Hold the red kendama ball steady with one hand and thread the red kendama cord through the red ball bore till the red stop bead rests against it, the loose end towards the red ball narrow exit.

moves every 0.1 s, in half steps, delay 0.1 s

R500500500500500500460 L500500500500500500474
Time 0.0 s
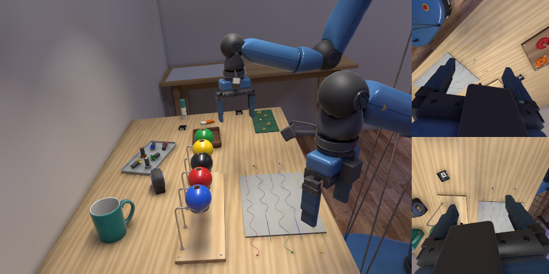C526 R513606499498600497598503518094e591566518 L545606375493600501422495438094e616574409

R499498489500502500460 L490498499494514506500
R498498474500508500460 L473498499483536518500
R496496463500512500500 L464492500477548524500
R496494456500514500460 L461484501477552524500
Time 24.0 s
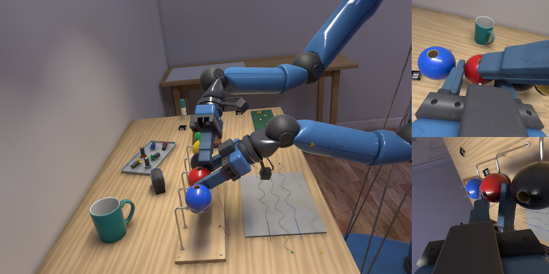C526 R488597416483561423519579559000e569569496 L482609417413549503503500600059e612598418

hold
hold
hold
hold
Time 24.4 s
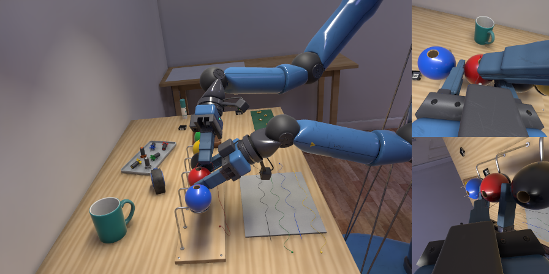C526 R488597416483561423519579559000e569569496 L482609417413549503503500600059e612598418

hold
hold
hold
hold
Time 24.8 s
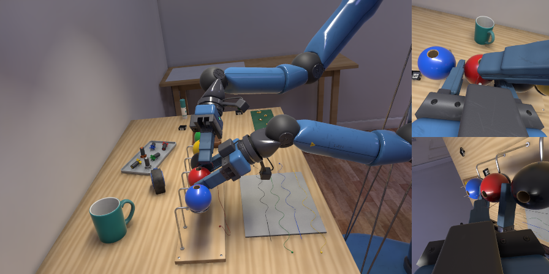C526 R488597416483561423519579559000e569569496 L482609417413549503503500600059e612598418

hold
hold
hold
hold
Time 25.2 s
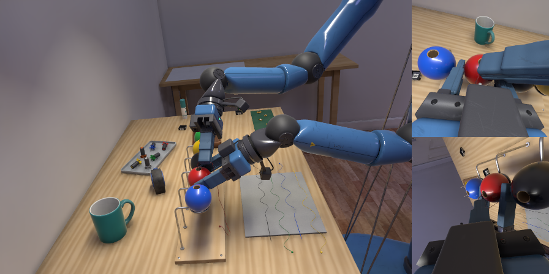C526 R488597416483561423519579559000e569569496 L482609417413549503503500600059e612598418

R500500500500500500513
hold
hold
hold
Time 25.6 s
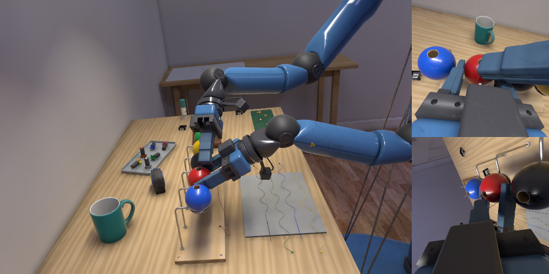C526 R488597416483561423519579559000e569569496 L482609417413549503503500600059e612598418

hold
hold
hold
hold
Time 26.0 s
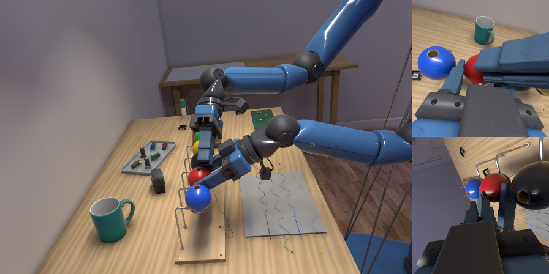C526 R488597416483561423519579559013e569569496 L482609417413549503503500600059e612598418

R501496503
R500484519503500510500
R500474538508498520500
R504478548510498525500
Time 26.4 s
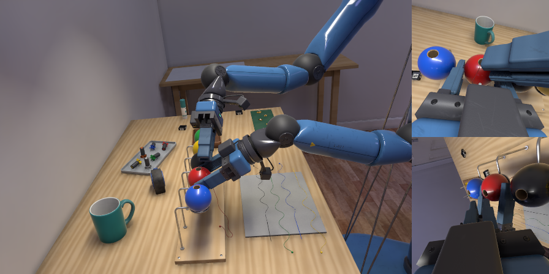C526 R488595419480562424515579560013e570570497 L482609417413549503503500600059e612598418

R506490551513498530507
R510506550516498533500
R515516548515498535500
R521524543516498533500
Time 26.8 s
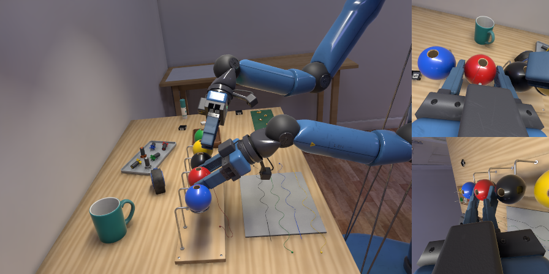C526 R490594430467563430496573568020e578579502 L482609417413549503503500600059e612598418

R525532536516498533500
R527538526516496533500
R527546520517496531500
R521552512517496531500
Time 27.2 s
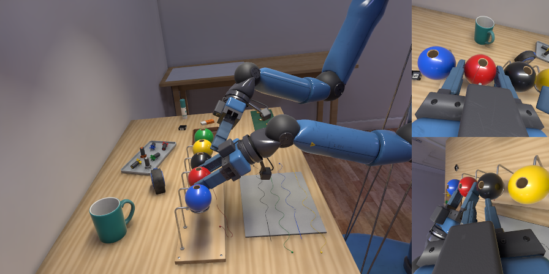C526 R495601438452561437477560576020e590589507 L482609417413549503503500600059e612598418

R516556503516496533500
R510558497518496534500
R503560492519496532500
R498558489517494531500
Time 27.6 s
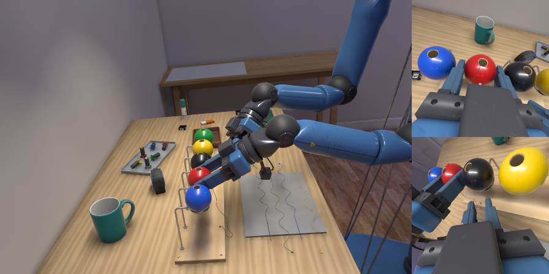C526 R498614438440556443461542582020e602594510 L482609417413549503503500600059e612598418

R495558490516494533500
R494552487516494533500
R490550486517494531500
R483542481517494531500
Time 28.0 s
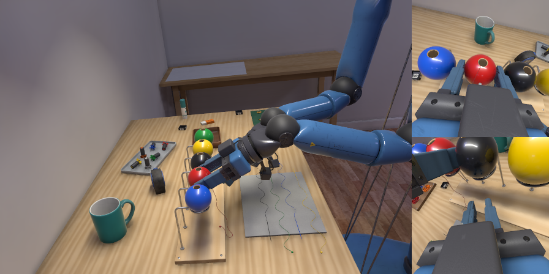C526 R497626435429547447449520584020e606596510 L483609417413549503503500600059e612598418

R476532479517494531500
R469518474512496521500
R464506469505498510500
R468500464
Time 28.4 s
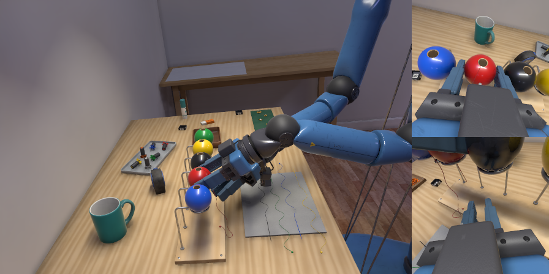C526 R491632430423538448444501583020e602593506 L483609417413549503503500600059e612598418

R478500461
R491498459
R499498460
R501500473
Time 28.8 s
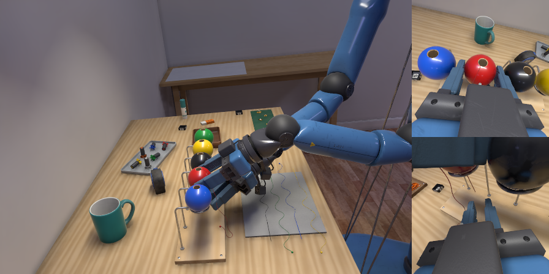C526 R487632421423537448444500583020e594588498 L483609417413549503503500600059e612598418

hold
hold
hold
hold
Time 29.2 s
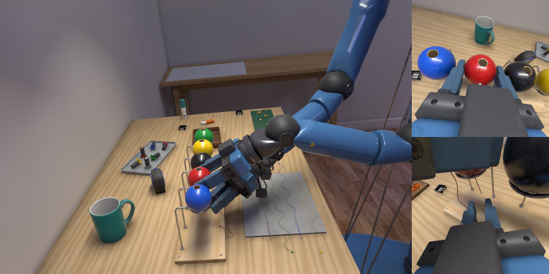C526 R487632419423538448444500583020e592586496 L483609417413549503503500600059e612598418

hold
R491496497499498502500
R482492492499498504500
R476488490497500503500
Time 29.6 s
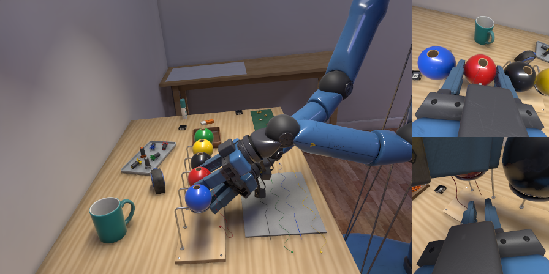C526 R486632418423537447444500583020e592586496 L483609417413549503503500600059e612598418

R478490490497500503500
R487494494
hold
hold
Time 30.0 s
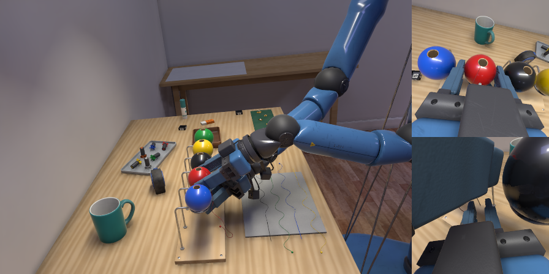C526 R482630417423534447443500582020e587582493 L483609417413549503503500600059e612598418

R500498500500500500480
hold
R500500500
hold
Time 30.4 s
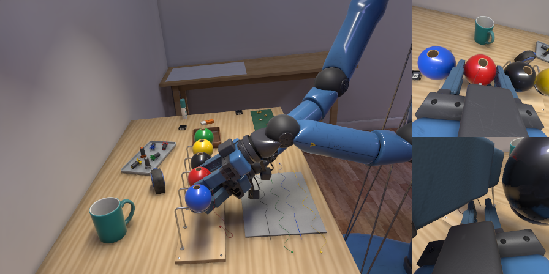C526 R482630417423534447443500582019e587582493 L483609417413549503503500600059e612598418

hold
hold
hold
hold
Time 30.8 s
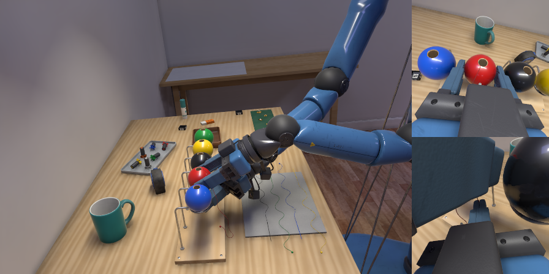C526 R482630417423534447443500582000e587582493 L482609417413549503503500600059e612598418

hold
hold
R500502500
R501514498506498494500
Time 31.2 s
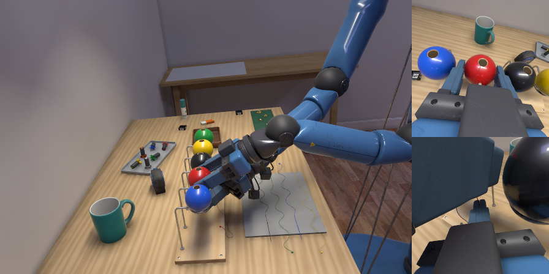C526 R482630417423534447443500582000e587582493 L482609417413549503503500600059e612598418

R503526499512496485500
R505530498513496481500
R507528498513496481500
R514518509
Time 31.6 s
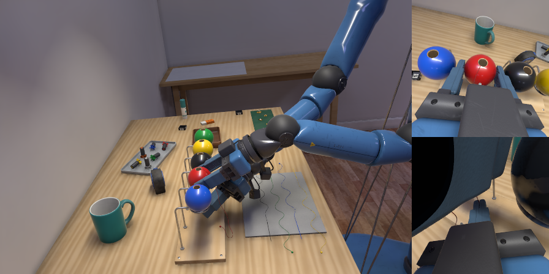C526 R483636416428546448441500581000e585580492 L482609417413549503503500600059e612598418

R523508525503500497500
R530504542503498497500
R528500554504496495500
R525502564506494496500
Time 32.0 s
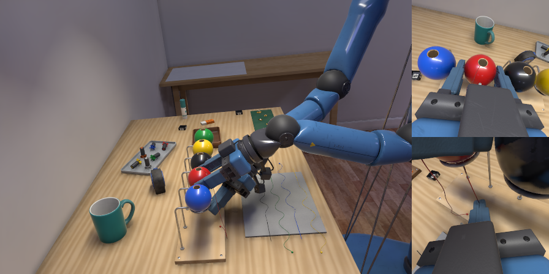C526 R488638423431552449440500580000e590585496 L483609417413549503503500600059e612598418

R522504571506492496500
R519502574506490494500
R517500574506490494500
R516502575506490496500
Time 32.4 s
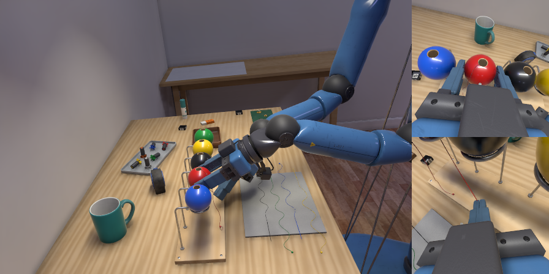C526 R493638439437557447435499576000e598592507 L483609417413549503503500600059e612598418

R514502575506490496500
R514500575504490495500
R514500575505490493500
R516500577506490494500
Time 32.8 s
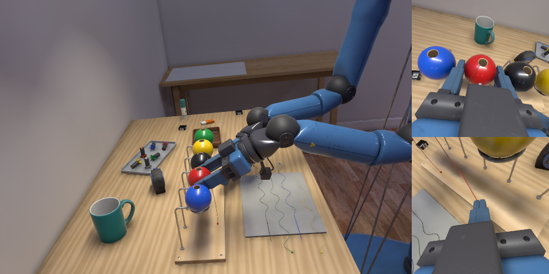C526 R496638455443561444429499570000e604596515 L483609417413549503503499600059e612598418

R517500578506488496500
R519502579504488495500
R517502580504490495500
R517502580504490495500
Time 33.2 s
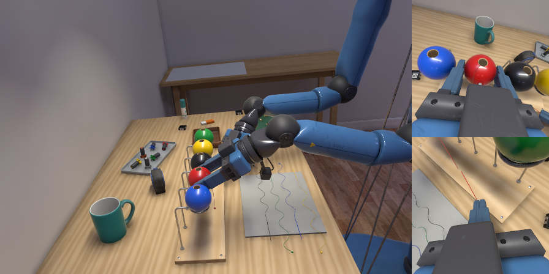C526 R500637471451565442423499564000e607598521 L483609417413549503503499600059e612598418

R519502579504490495500
R519500579504490495500
R519500574504490495500
R517500567504490495500
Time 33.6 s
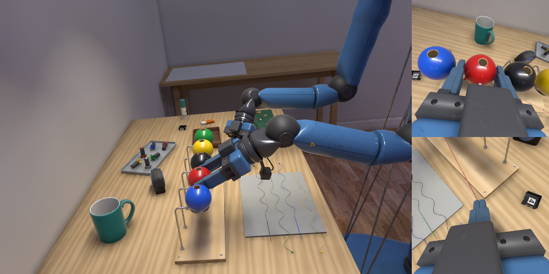C526 R504637489458567440418500557000e609598526 L483609417413549503503500600059e612598418

R517500561503492497500
R513500549503496499500
R510500537
R509500530
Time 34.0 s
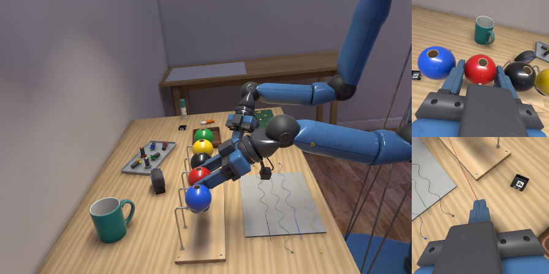C526 R508637501462569439415500553000e610598529 L483609417413549503503500600059e612598418

R507500528
R508500526
R507500523
R503498516
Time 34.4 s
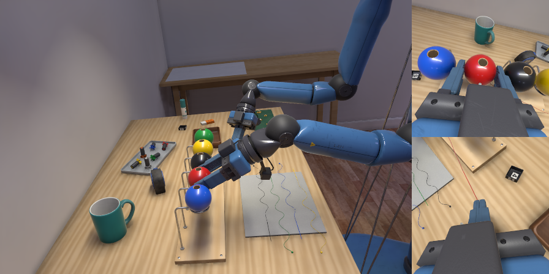C526 R510637507462569439415500553000e611599530 L483609417413549503503500600059e612598418

hold
R500500500
hold
hold
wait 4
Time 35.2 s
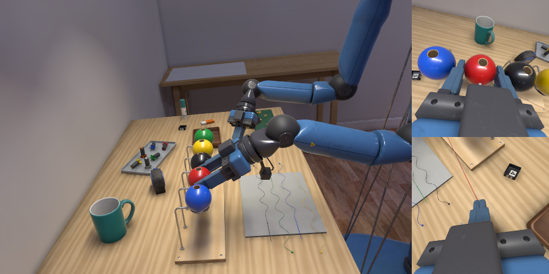C526 R510637508462569439415500553000e611599530 L483609417413549503503500600059e612598418

hold
hold
hold
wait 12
R496508486
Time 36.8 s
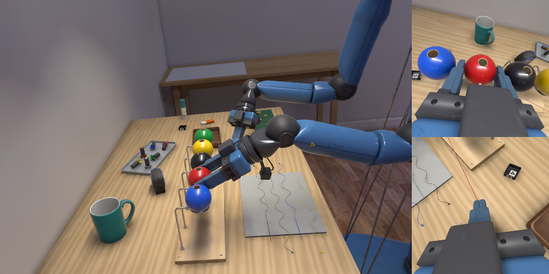C526 R510637508462569439415500553000e611599530 L483609417413549503503500600059e612598418

R493516472
R491516465
R491516465
R488516466
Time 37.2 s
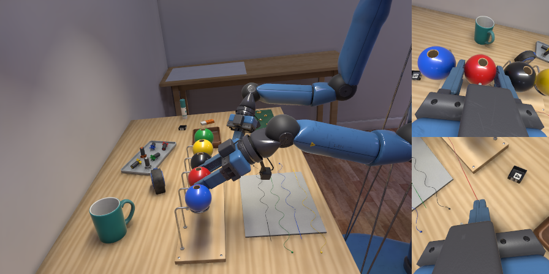C526 R509640503462569439415500553000e610599529 L483609417413549503503500600059e612598418

R490516469500500500520 L500500500500500500510
R496510482 L500500500500500500509
R500504494
hold
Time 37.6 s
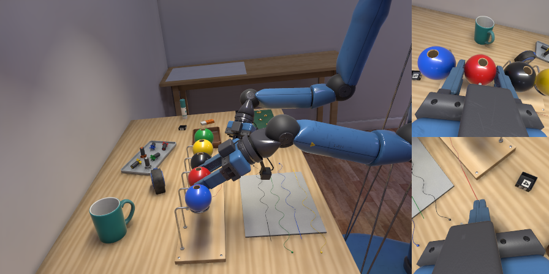C526 R507643497462570439415500553000e609598528 L483609417413549503503500600059e612598418

hold
hold
hold
hold
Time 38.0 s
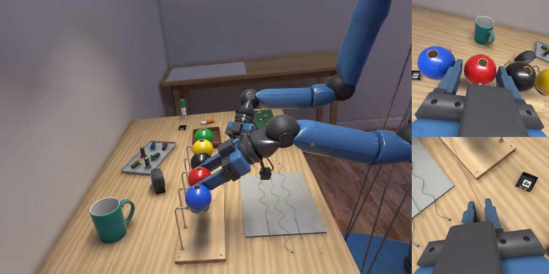C526 R507643497462570439415500553020e609598528 L482609417413549503503500600068e612598418

R502496501 L504496501
R513484506 L517490500
R525470513 L532482498
R538454518 L551470499
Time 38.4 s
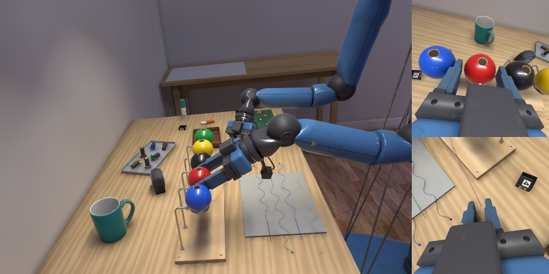C526 R508642498462570439415500553020e610598528 L484609417413549503503500600068e613599418

R548440521 L568462498
R551436524 L575456496
R547440523 L571458497
R528464512 L543476498
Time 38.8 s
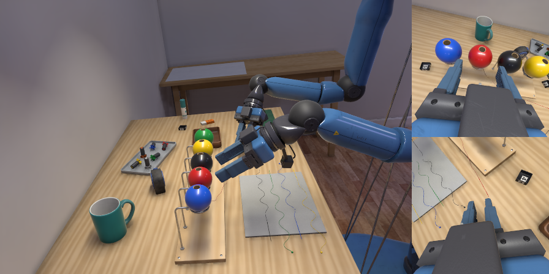C526 R517630502462570439415500553020e618600528 L498601416413549503503500600068e624600418

R508490503 L513494498
L498500499
hold
hold
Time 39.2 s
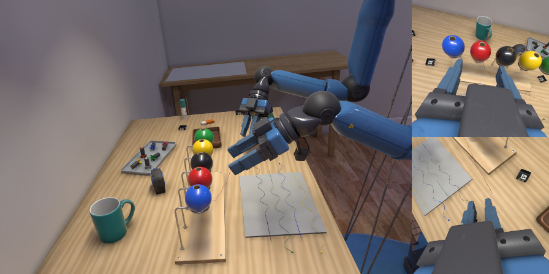C526 R521626504462570439415500553020e621600528 L503598416413549503503500600068e628601418

hold
R502496501 L504498501
L502498501
hold
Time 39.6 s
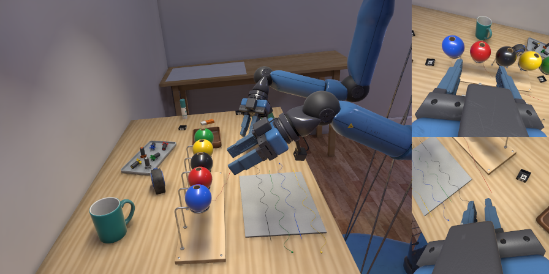C526 R521625504462569439415500553020e621600528 L503598416413549503503500600068e628601418

R500500500
hold
hold
hold
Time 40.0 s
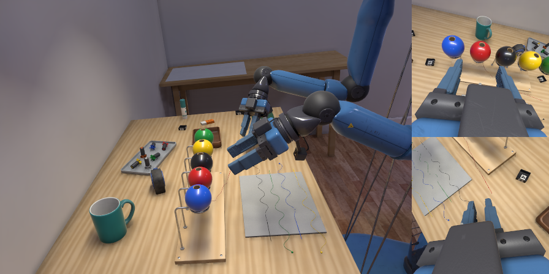C526 R521625504462569439415500553020e621600528 L503598416413549503503500600068e628601418

hold
hold
hold
hold
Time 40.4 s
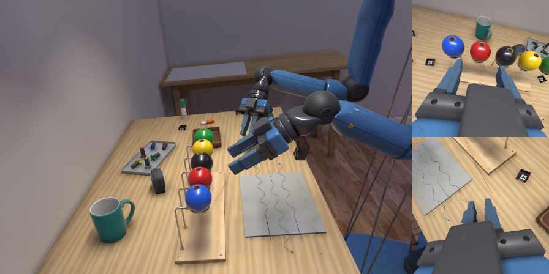C526 R521625504462569439415500553020e621600528 L503598416413549503503500600068e628601418

hold
hold
hold
hold
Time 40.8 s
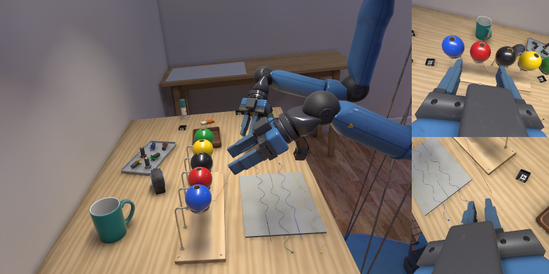C526 R521625504462569439415500553020e621600528 L503598416413549503503500600068e628601418

done
